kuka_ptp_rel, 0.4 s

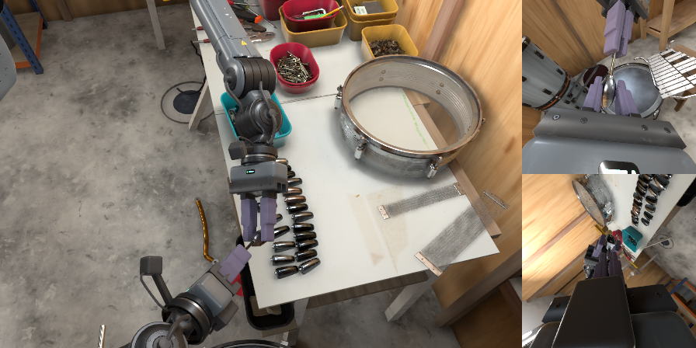R joints 92 47 -126 106 7 14 -171, 509 -39 313, 23 89 -40, -49 -25 -84, 7. L joints 60 47 -85 99 -19 13 -155, 527 22 284, 23 -89 -40, -87 0 -50, 26. Torso joints 663. Base. Camera 613 -285 939, -14 54 -83, 97 25 0

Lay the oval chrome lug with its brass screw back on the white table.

R: PTP_REL {A1 -4.62, A2 2.05, A3 7.21, A4 0.23, A5 -5.44, A6 -0.24, A7 32.38}
R: GRIP(6.0)
L: GRIP(0.0)
